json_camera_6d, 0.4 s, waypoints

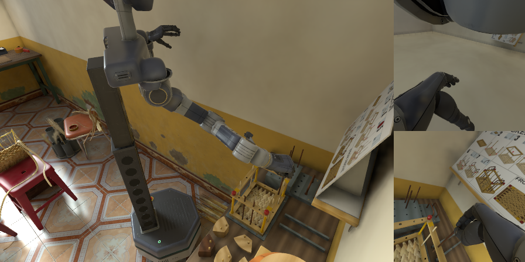R 334 167 880, 32 69 65, 95 -27 -17, 0, tips 16 44 122, 16 61 126, 4 50 123, -10 40 66, -21 39 59. L -132 -517 1287, 87 16 46, -49 32 81, 96, tips 15 12 123, 21 -106 124, 4 -106 125, -13 -107 122, -28 -104 102. Base. Camera 980, -5 -79 -62
{"right": {"position": [0.334, 0.167, 0.880], "rotation": [-0.056, -0.670, 0.741, 0.946, -0.273, -0.175], "gripper": 0.000, "thumb": [0.016, 0.044, 0.122], "index": [0.016, 0.061, 0.126], "middle": [0.004, 0.050, 0.123], "ring": [-0.010, 0.040, 0.066], "little": [-0.021, 0.039, 0.059]}, "left": {"position": [-0.132, -0.517, 1.287], "rotation": [0.022, 0.933, -0.358, -0.486, 0.323, 0.812], "gripper": 0.096, "thumb": [0.015, 0.012, 0.123], "index": [0.021, -0.106, 0.124], "middle": [0.004, -0.106, 0.125], "ring": [-0.013, -0.107, 0.122], "little": [-0.028, -0.104, 0.102]}, "base": [0.000, 0.000, 0.000]}

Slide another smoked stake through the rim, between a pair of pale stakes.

{"right": {"position": [0.337, 0.226, 0.926], "rotation": [-0.055, -0.669, 0.742, 0.946, -0.273, -0.176], "gripper": 0.000, "thumb": [0.017, 0.045, 0.121], "index": [0.016, 0.060, 0.126], "middle": [0.005, 0.050, 0.122], "ring": [-0.010, 0.040, 0.065], "little": [-0.021, 0.039, 0.059]}, "left": {"position": [-0.132, -0.516, 1.286], "rotation": [0.022, 0.933, -0.359, -0.486, 0.324, 0.812], "gripper": 0.096, "thumb": [0.015, 0.012, 0.123], "index": [0.021, -0.106, 0.124], "middle": [0.004, -0.106, 0.125], "ring": [-0.013, -0.107, 0.122], "little": [-0.028, -0.104, 0.102]}, "base": [0.000, 0.000, 0.000]}
